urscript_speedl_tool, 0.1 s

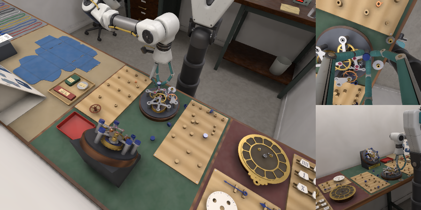R 54 615 612, 0 100 1, 68 0 73, 18, tips 0 -19 200, 10 6 199, -14 8 199. Camera 1547, 6 79 61, 100 -8 0

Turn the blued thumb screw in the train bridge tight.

speedl(in_tool([-0.004, -0.002, -0.005, 0.00, 0.00, 0.04]), a=5)
rq_move(234)
set_thumb([0.000, 0.000, 0.000])
set_index([0.000, 0.000, 0.000])
set_middle([0.000, 0.000, 0.000])
